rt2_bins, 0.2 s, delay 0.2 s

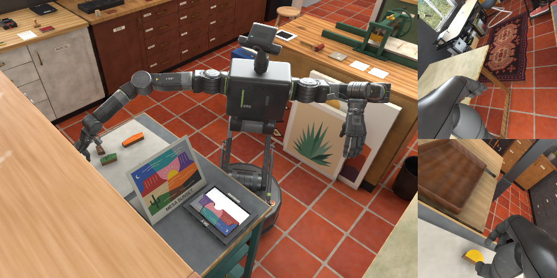R 393 -799 788, 0 0 -100, 72 -69 0, 19, tips 15 23 125, 15 70 126, 6 44 74, -10 40 66, -22 39 59. L 329 362 1042, 0 0 -100, -100 0 0, 96, tips 15 12 123, 21 -106 124, 4 -106 125, -13 -107 122, -28 -104 102. Base. Camera 1310 -62 1913, -73 -10 -68, -15 99 1

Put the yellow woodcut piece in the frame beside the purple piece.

0 129 128 123 128 128 128 207 128 128 128 128 128 128 128 128 128 128 128 128 128 128 128 128 128 128 128 128 128 0 128 128 128 128 128 128 128 128 128 128 128 128 128 128 128 128 128 128
